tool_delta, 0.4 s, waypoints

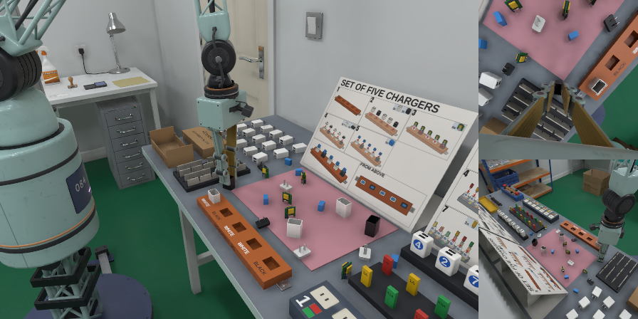R -58 495 881, 0 100 0, -56 0 -83, 21. Base. Camera 536, -2 45 89, 100 5 0

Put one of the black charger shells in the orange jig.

R519528453500500516479 B500500500
